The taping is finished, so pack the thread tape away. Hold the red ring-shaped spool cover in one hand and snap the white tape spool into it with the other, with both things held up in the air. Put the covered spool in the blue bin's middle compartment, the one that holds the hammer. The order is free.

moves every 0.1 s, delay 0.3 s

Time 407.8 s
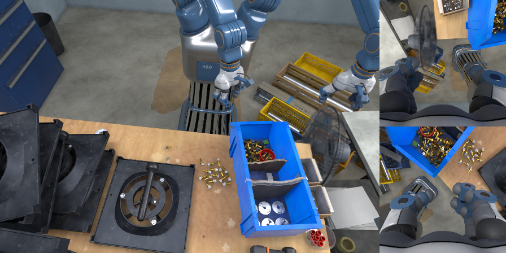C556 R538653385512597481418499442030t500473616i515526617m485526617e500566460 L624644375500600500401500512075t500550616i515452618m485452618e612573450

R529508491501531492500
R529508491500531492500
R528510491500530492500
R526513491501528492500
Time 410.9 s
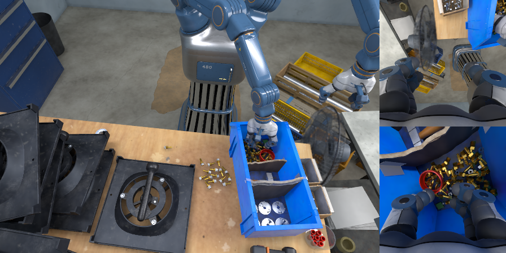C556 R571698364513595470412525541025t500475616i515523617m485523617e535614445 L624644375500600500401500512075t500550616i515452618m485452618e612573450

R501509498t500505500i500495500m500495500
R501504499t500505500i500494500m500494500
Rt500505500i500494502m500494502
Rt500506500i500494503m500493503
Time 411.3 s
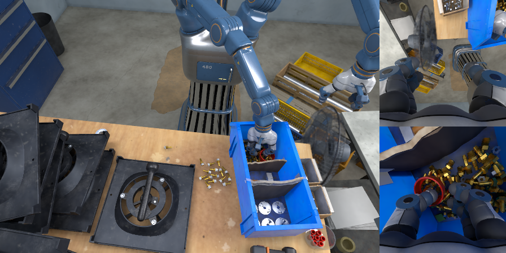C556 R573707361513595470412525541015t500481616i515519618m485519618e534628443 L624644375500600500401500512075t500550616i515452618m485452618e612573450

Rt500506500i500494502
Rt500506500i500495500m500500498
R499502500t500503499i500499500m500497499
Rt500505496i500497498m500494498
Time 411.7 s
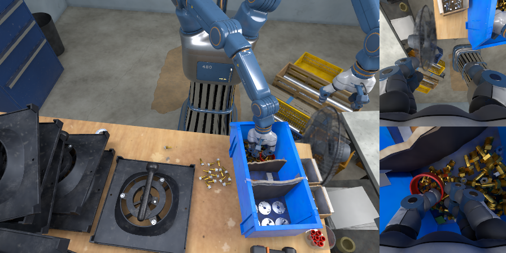C556 R573708361513594470412525541003t500486616i515511619m484513620e534630443 L624644375500600500401500512075t500550616i515452618m485452618e612573450

Rt500507494i500495497m501492498
Rt500508494i500494497m501492497
R500499501t500507496
R499493503i500497498m501496498
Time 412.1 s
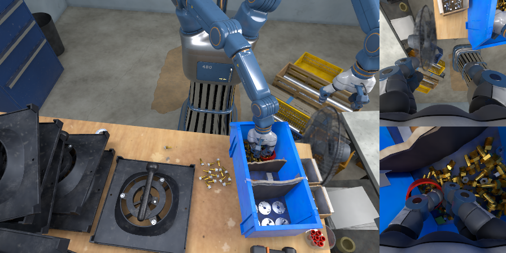C556 R573708361513594470412525541000t500490616i515507619m484509619e534631443 L624644375500600500401500512075t500550616i515452618m485452618e612573450

R498485505t500506497i500497499m500497499
R497474508
R497469510
R497471509t500506496i499495497m501496498
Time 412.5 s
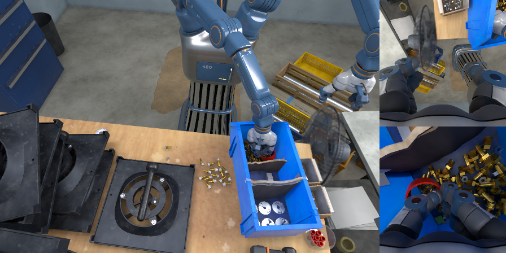C556 R573707361513595470412525541000t500490615i515506619m484507619e534628443 L624644375500600500401500512075t500550616i515452618m485452618e612573450

R497479507m501497499
R498489504
Rt500505497
R500499500
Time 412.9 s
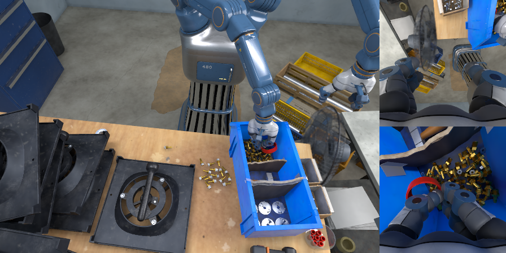C556 R571695365513594470412525541000t500491615i515507619m484507619e535611445 L624644375500600500401500512075t500550616i515452618m485452618e612573450

hold
hold
hold
R500494502
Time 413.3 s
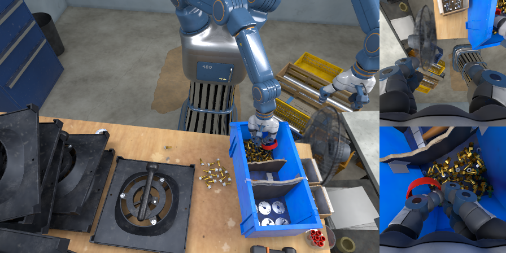C556 R571693366513594470412525541000t500491615i515507619m485508619e535608446 L624644375500600500401500512075t500550616i515452618m485452618e612573450

R499486503
R498473504e494478504
R497463506
R496455507500499500500m500495498
R495450508499498501500 L498499501500500502500
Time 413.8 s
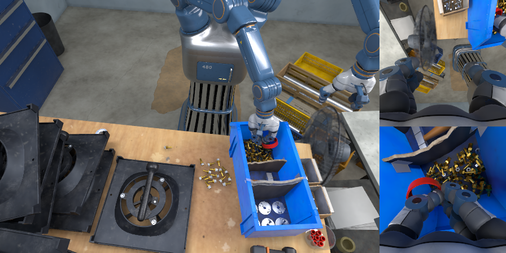C556 R571690366513594470412525541000t500491615i515507619m485508619e535606447 L624644375500600500401500512075t500550616i515452618m485452618e612573450

R488451508498494501500 L493498500501500506500
R480455508496489502500 L486496500501500511500
R470460506493483503500 L475494498502500518500
R463464505490477504500 L467493499503500524500
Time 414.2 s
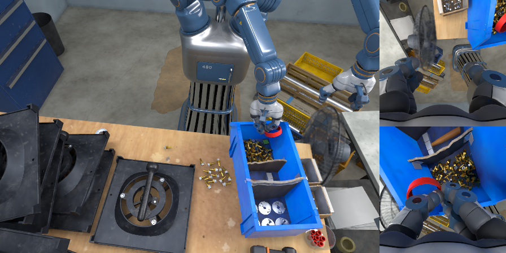C556 R569671369513594469411525539000t500491615i515507619m484507619e532591451 L623644375499600500401499512075t500550616i515452618m485452618e612573450

R457468504489474504500 L462492498503500529500
R455469504488472504500i500493497m501495498 L460491498503500531500
R454469504488471504500t500507496i499492496m501495497 L458491498504500532500
R454469503488471505500m501494497 L457490498504500533500
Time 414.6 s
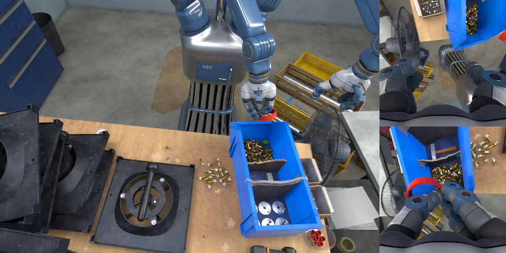C556 R557654372517591463404524514000t500491615i515507619m484507619e519574457 L613641375474596504404474512075t500550616i515452618m485452618e615577448

R455468503488471505500 L458491498503500533500
R457467503488471504500 L458491498503500532500
R458465503488471504500t500508495i499492495m501491495 L456491499504500532500
R459463503488471505500 L454491500504500532500
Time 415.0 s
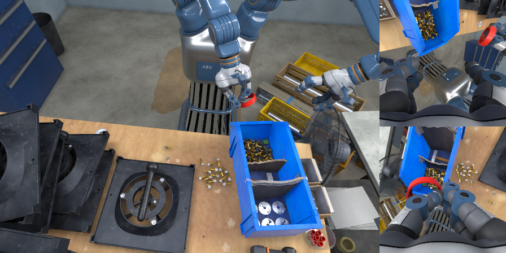C556 R537640374529585457406516469000t500491615i515506619m484507619e495563463 L595638374433574509427432509075t500550616i515452618m485452618e619585445

R461462502488471504500 L453490502504499530500e509520495
R463462502488471504500 L451489504503499529500
R466465502489474504500 L449488506503500528500
R470469502490477503500 L447489506503500527500
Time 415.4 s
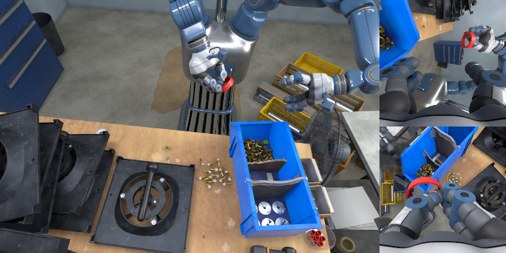C556 R519625375542580457428501431000t500492615i515506619m484507619e473561470 L576634373407534512467406504075t500550616i515452618m485452618e622594441

R478478501493483502500 L447489506503500527500
R486486500496489502500 L447488507503500527500
R494493500498495501500t500506497m501493497 L447488507504500527500
R498498500499498500500t500505497i499493496m501495497 L448488507504500527500
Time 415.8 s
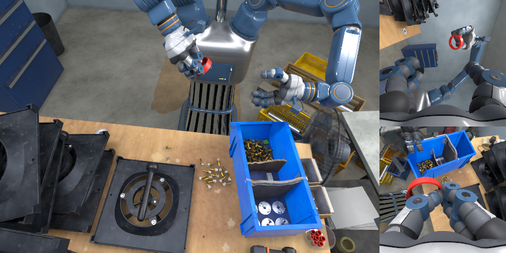C556 R504610376554576463460484410000t500492615i515507619m484507619e462563473 L554629376401492512508400499075t500550616i515452618m485452618e623603438

R500500501 L450487507503500525500
L453487506502499522500
Ri499492496 L459485505502499517500
L467484505502500511500
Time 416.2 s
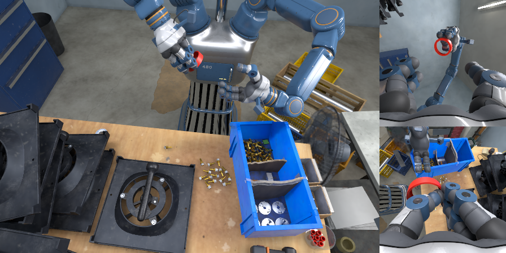C556 R500606376556575465470479407000t500492615i515507619m485507619e461565472 L531624378413452511548412494075t500550616i515452618m485452618e617617431

L475484504501500506500
L482485503
L489489502
Rm501497499 L494492502
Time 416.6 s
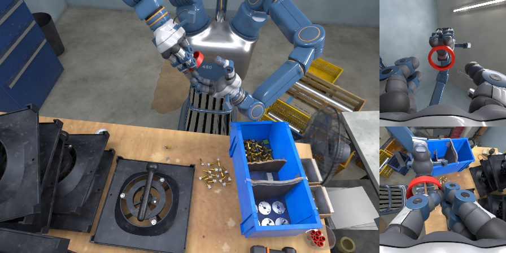C556 R500606376556575465470479407000t500491616i515507619m484506618e461565472 L513618381428431509569428491075t500550616i515452618m485452618e604628425

L497496501
hold
hold
hold
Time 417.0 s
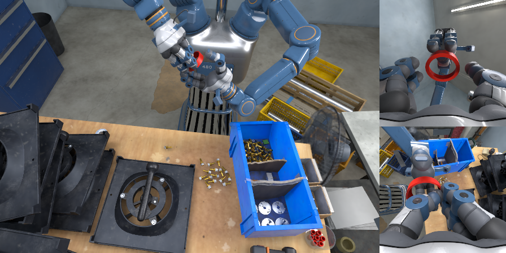C556 R500606376556575465470479407000t500491616i515506619m484506619e461565472 L507613381430429508570429491075t500550616i515452618m485452618e601626424

Ri499494497m500494497 L500500501499500501500t500495500i500505500m500505500
L499500501499501502500
L499501500500501503500t500495500
L499501500500501503500t500495500i500505500m500505500
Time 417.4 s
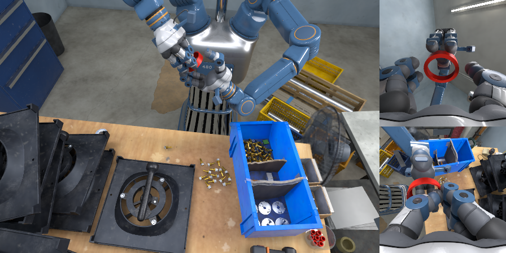C556 R500606376556575465470480407000t500491616i515506619m485508619e461565472 L507613381430429508570429491075t500550616i515452618m485452618e601626424

Lt500495500i500505500m500505500
Lt500495500i500505500m500505500
Lt500495500i500505500m500505500
Lt500495500i500505500m500505500
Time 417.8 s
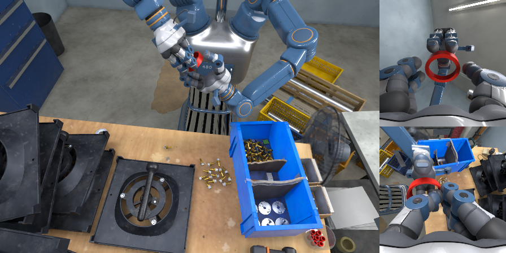C556 R500606376556575465470480407000t500491616i515506619m484507619e461565472 L506613381432427510572432491066t500545616i515457618m485457618e599628424

Lt500499500i500505500m500505500
Lt500501500i500505500m500505500
Li500505500m500501500
Lt500495499i500502499m500502499
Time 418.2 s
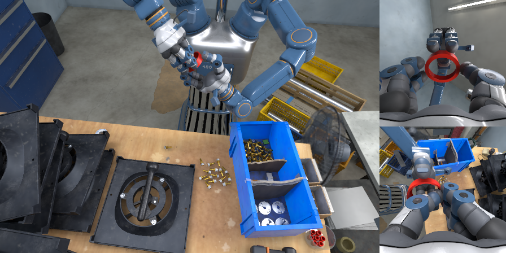C556 R500606376556575465470479407000t500491616i515506619m484507619e461565472 L506613381433427510573432491056t500540616i515462618m485462618e599628424

Lt500491498i500504499m500504499
Lt500487497i500506498m500507498
Lt500489497
Li500508498m500508498
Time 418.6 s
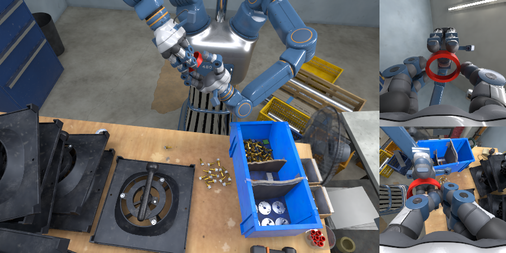C556 R500606376556575465470479407000t500491616i515506619m484507619e461565472 L506613381433427510573432491054t500541616i515465618m485464618e599628424

Rt500505498i499496498m501496498 Lt500490498
Rt500502499i500499499m500499499
Rt500499500i500501500m500501500 Li499508498
Rt500498500m500502498
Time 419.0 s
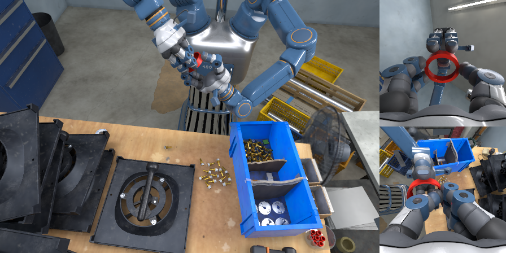C556 R500606376556575465470479407000t500491616i515506619m484507619e461565472 L506613381433427510573432491051t500538615i516465617m485464617e599628424

Rt500498499i500502501m500504497
Rt500497500i500503502m500506499
Rt500494500i500507503m500508499
Rt500490500i500514499m500511500
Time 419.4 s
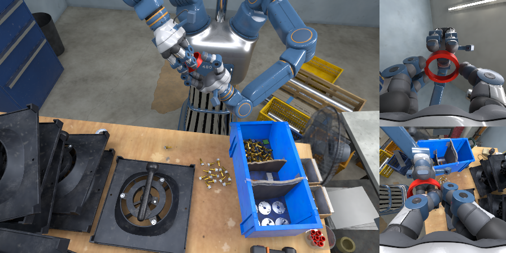C556 R500606376556575465470479407000t500490616i516506618m484508619e461565472 L506613381433427510573432491051t500538616i516465617m485464617e599628424

Rt500492500i500509497m500507500
Rt500495500i500509498m500504501
Ri500506499
hold
